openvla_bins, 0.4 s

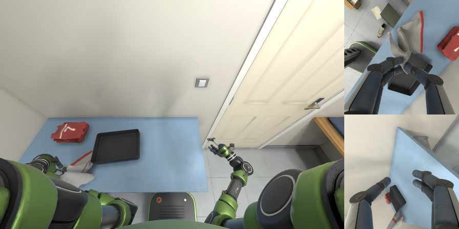R 260 197 855, -47 -20 86, 33 86 39, 46, tips 0 -32 145, 12 31 147, -12 31 147. L -554 272 628, -16 51 84, -54 -76 36, 0, tips 0 13 144, 12 -4 146, -12 -3 146. Base. Head 0 54. Camera 1820, 0 -59 -81

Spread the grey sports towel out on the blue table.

128 128 128 128 128 128 92 128 128 128 128 128 128 128 128 128 104 92 108 133 123 137 0 128 128 128 128 128 128 128 128 128 128 128 128 128 128
